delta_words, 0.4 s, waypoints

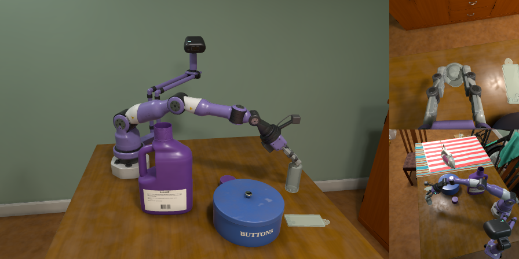R 333 454 818, 71 70 1, 1 0 -100, 25. Camera 579, 0 39 92, 100 0 0

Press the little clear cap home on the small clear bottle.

R left 1 up 5 tipleft 1 close 10
